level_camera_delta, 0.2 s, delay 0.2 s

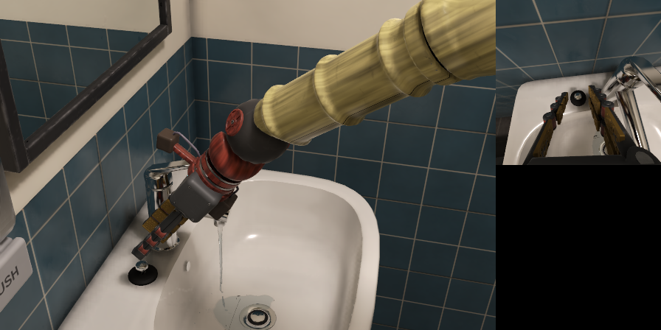R -147 578 713, -58 79 21, 33 -1 94, 44. Camera 1494, 0 53 85, 100 0 0

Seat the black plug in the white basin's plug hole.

R491523502500500500492
